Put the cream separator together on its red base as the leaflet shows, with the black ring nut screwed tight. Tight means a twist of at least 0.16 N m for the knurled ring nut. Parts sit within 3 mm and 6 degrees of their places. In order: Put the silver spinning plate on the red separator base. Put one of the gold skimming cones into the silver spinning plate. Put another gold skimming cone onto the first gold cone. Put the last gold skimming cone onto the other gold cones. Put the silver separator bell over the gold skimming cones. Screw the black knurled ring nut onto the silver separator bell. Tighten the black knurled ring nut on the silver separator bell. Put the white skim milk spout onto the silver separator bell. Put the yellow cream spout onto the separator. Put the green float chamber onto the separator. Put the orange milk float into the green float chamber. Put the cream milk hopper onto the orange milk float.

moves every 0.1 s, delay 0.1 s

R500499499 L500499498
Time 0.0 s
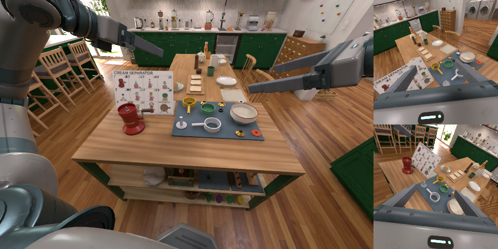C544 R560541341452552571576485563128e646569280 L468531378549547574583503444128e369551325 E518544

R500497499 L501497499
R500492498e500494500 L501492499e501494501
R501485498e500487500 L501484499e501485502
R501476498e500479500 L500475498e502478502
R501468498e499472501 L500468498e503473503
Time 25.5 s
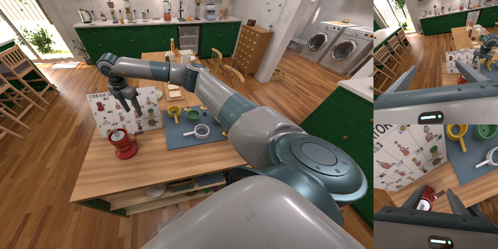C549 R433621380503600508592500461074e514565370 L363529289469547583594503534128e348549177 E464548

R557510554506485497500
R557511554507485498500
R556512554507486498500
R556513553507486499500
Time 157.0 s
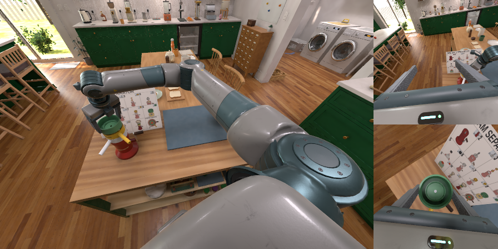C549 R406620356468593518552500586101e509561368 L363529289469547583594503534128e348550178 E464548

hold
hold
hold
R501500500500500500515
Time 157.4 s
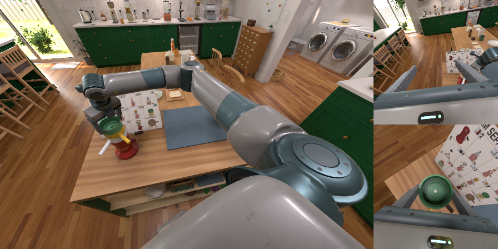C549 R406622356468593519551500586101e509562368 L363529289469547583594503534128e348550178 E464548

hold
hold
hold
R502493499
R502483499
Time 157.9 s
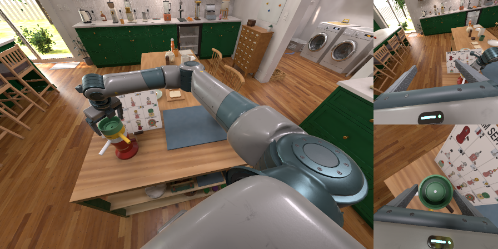C549 R406622356469593519551500586116e509562368 L363529289469547583594503534128e348550178 E464548

R504472500
R509464502
R521464506500502500500
R539470512500504500500
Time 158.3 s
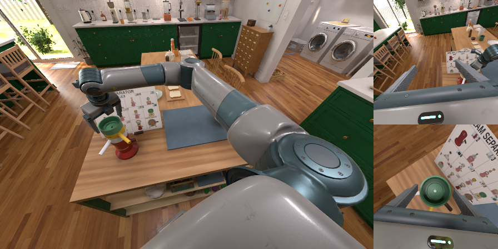C549 R407616356468593519552500586116e510559369 L363529289469547583594503534128e348550178 E464548

R555478519500508500500
R567486524500511500500e556491517
R573494527499515499460
R576499528499517499460
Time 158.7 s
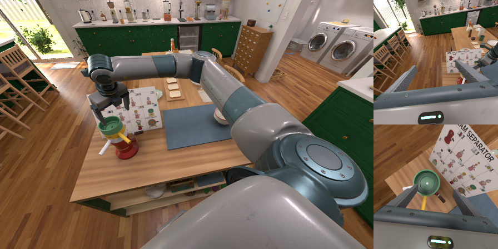C549 R423608362470593522558500581116e527554374 L363529289469547583594503534128e348550178 E464548

R576502527499519499460
R577505527499520499460
R577507526499520499460
R578509526499520499460e564504500
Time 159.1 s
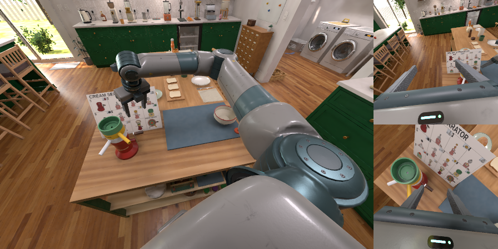C549 R443608370474593526571501570076e542555376 L363529289469547583594503534128e348550177 E464548

R578510524500520499460e563503497
R578511523500520499478e564502494
R578512522499521499500
R578513521499521499500
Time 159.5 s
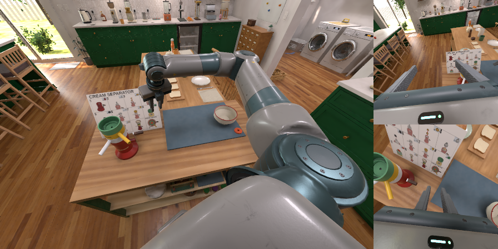C549 R469612378481593531586501551034e567556375 L363529289469547583594503534128e348550178 E464548

R578514519499520499500
R578515518499520499500
R578516516499520499500
R578516515499520499500e561503475
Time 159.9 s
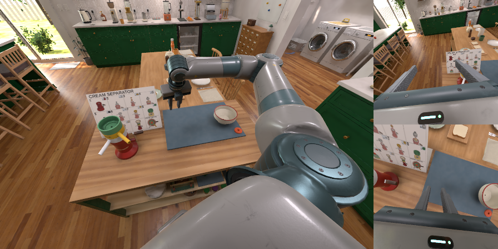C549 R490615384487594533594501534034e582557372 L363529289469547583594503534128e348549178 E464548

R578517513500520499500e558499473
R578518511500520499500
R578520510500520499500
R577520509499520500500
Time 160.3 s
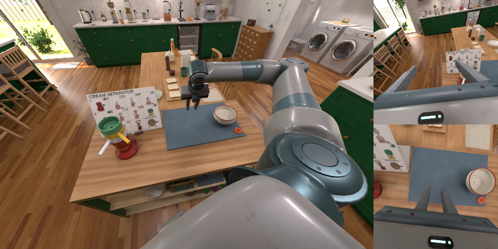C549 R513621389495594534599500513034e602558363 L363529289469547583594503534128e347550178 E464548

R577521508499520500500
R577522506499520500500
R577523505500521500500
R577525504500520499500
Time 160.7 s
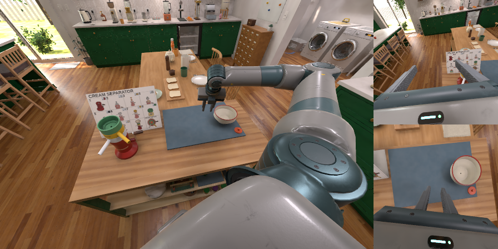C549 R537627392502594533600501492034e618557352 L363528289469547583594503534128e347549178 E464548

R576526504500520499500
R575528503499520499500
R574530502499520500500
R573532501500520500500
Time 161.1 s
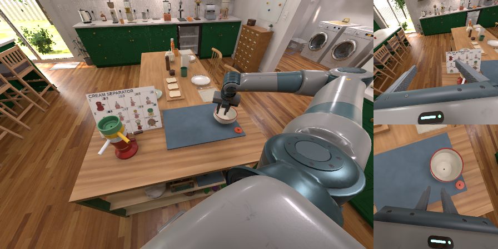C549 R563636393510595531595500468034e633555337 L363528289469547583594503534128e347549178 E464548

R572535501500520500500
R570538501500518500500
R563542501500516500500
R554545501500512500500
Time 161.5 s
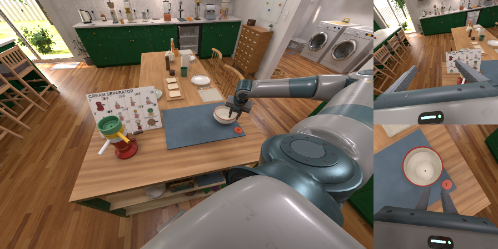C549 R582646394516595528587500451034e638553331 L363528289469547583594503534128e347549178 E464548

R541544501
R526538501500504500500
R514529500
R506519499
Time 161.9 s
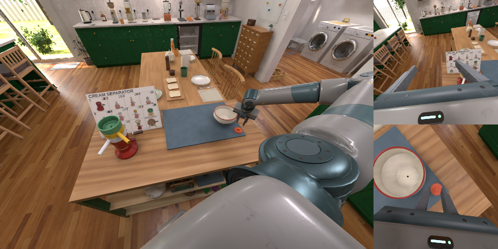C549 R597661395518595526581500442034e638553329 L362528290469547583594503534128e347549178 E464548

R503512499
R501507498
R500505499
R500503499
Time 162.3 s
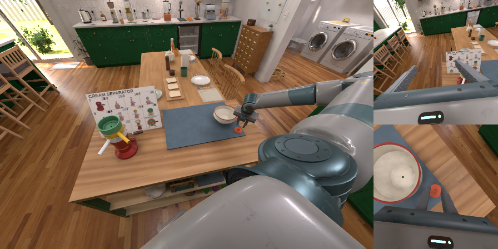C549 R598666395519595526581500441034e638554330 L363528290469547583594503534128e347549178 E464548

hold
hold
hold
hold
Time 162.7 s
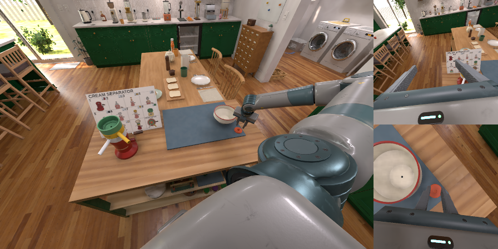C549 R598666395519595526581500441034e637554331 L363528290469547583594503534128e347549178 E464548

hold
hold
R498499498
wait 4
R500505499
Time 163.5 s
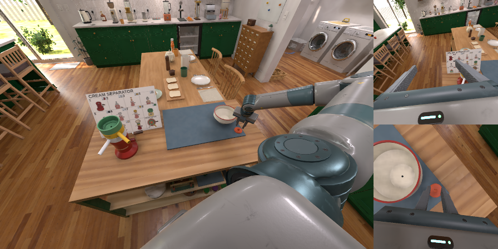C549 R597666395519595526581500441034e637554331 L363528290469547583594503534128e347549178 E464548

R500511498
R500517498
R500519499
R500517499
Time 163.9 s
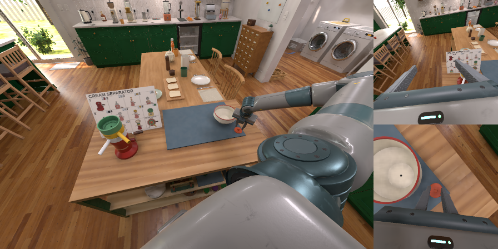C549 R597671394519595526581500441034e636555333 L363528290469547583594503534128e347549178 E464548

R500513499
hold
hold
R500500499
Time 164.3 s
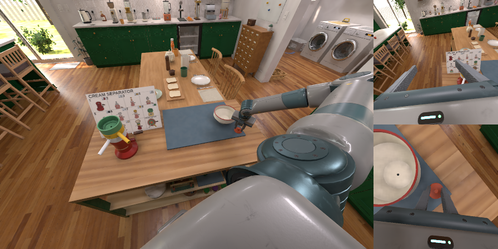C549 R597674394519595526581500441034e635557334 L363528290469547583594503534128e347549178 E464548

hold
R500499499501500500466
hold
hold
R500499499500500500500
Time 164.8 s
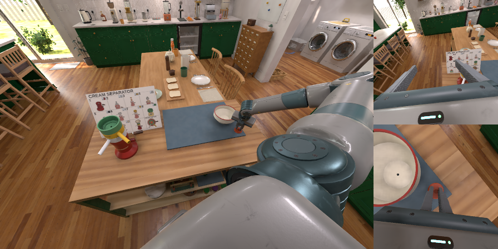C549 R597674394519595526581500441012e635557334 L363528290469547583594503534128e347549178 E464548

hold
hold
R500499499
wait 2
R500489499
R500476499
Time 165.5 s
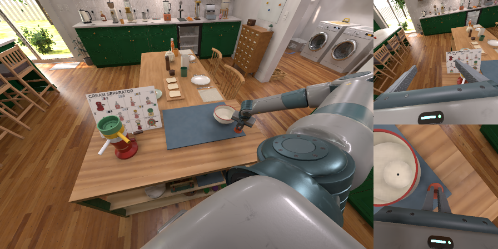C549 R597674394519595526581500441012e635556334 L363528290469547583594503534128e347549178 E464548

R498457499500499500500
R495443498500497500500
R490432497500494500500
R485427496500491500500
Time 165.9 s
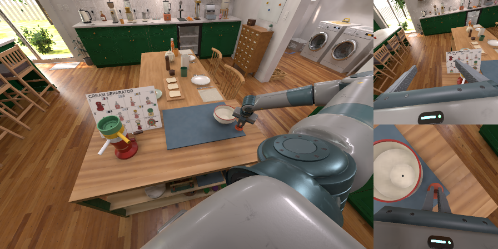C549 R596662394518595526582500443012e639552328 L363528289469547583594503534128e347549178 E464548

R478426495500488500500
R472427494500486500500e508494486
R465430492499485500500e504499493
R458433491500484500500
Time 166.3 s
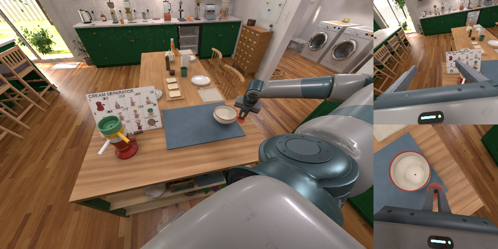C549 R590640393515595529588501453012e642549323 L362528290469547583594503534128e347549179 E464548

R452438489499484500500
R446443488500483500500
R440448488500483500500
R436453487500483500500
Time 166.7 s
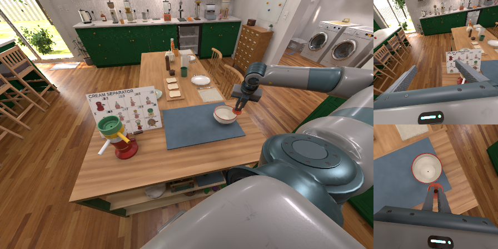C549 R577623391510595530594500467012e641549325 L362528290469547583594503534128e347549179 E464548

R433458486500484500500
R431462486500484500500
R429467485500484500500
R427470484499484500500
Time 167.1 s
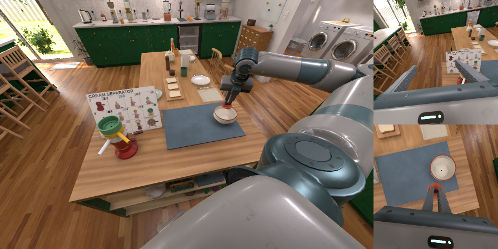C549 R555608387504595532599500486012e630553340 L363528290469547583594503534128e347549179 E464548

R426474484500484500500
R425478484500484500500e439504553
R424481483500483500500e434500550
R423484483500483500500
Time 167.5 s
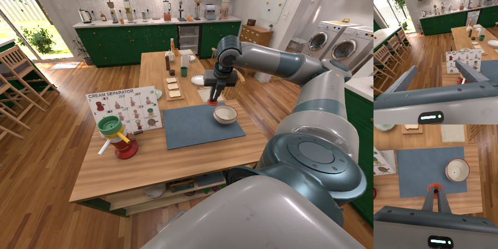C549 R532600382499595532600500503012e613555356 L363528289469547583594503534128e347549178 E464548

R423486483500483500500
R422489483500484500500
R422491483500484501500e426494533
R422493482500484501500e428488527 Le500500499
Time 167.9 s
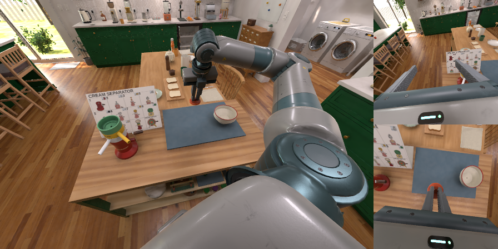C549 R508596377494595531598499521012e590554369 L363528289469547583594503534128e347549178 E464548

R422495482500484501500e429486522
R423497482500483501500
R422498483500483501500
R422500483500483501500
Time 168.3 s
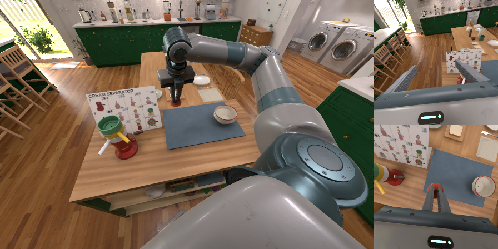C549 R487595373489595530594500535012e574551374 L363528289469547583594503534128e347549178 E464548

R423502483500484501500
R423504482500484501500
R423505482501484501500
R423506482501483501500
